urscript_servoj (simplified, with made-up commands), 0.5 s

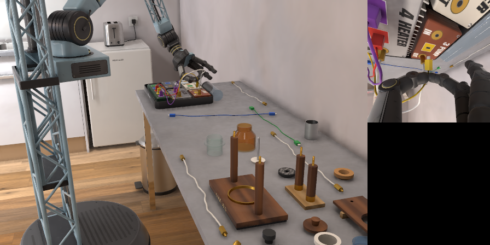R joints -34 49 -7 109 -60 47 73, 678 111 117, 27 -65 -71, 96 21 17, 0, tips 0 -11 159, 30 95 176, 0 7 162, -30 95 177. Torso joints 571. Base. Camera -250 -1659 599, 41 85 -33, 90 -44 -3
servoj([-0.5877, 0.8633, -0.1182, 1.9037, -1.0558, 0.8210, 1.2771])
rq_move(255)
set_thumb([0.000, -0.011, 0.159])
set_index([0.030, 0.095, 0.176])
set_middle([0.000, 0.007, 0.162])
set_ring([-0.030, 0.095, 0.177])
set_torso([0.571])
set_base([0.000, 0.000, 0.0000])

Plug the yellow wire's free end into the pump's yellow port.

servoj([-0.6109, 0.8725, -0.1352, 1.9297, -1.1289, 0.7691, 1.2976])
set_thumb([0.000, -0.006, 0.156])
set_index([0.030, 0.097, 0.175])
set_middle([0.000, -0.002, 0.157])
set_ring([-0.030, 0.097, 0.176])
set_base([0.000, 0.000, -0.0003])
